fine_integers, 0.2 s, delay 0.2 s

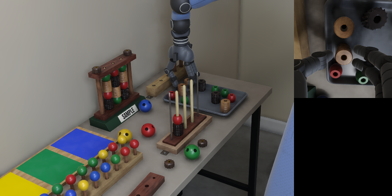R 803 -303 51, 0 1 -100, -99 -14 -1, 39, tips 0 -31 176, 15 30 178, -15 30 178. Base. Camera -247 945 840, 63 -62 -46, -73 -68 -7
80332,-30334,5068,-23614,20581,32,3901,0,-3119,17649,1517,3021,17826,-1517,3043,17813,0,0,0

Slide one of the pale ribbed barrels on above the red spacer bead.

80341,-30334,5073,-23614,20582,31,2261,0,-2247,17646,1517,2160,17824,-1517,2185,17812,-6,4,0
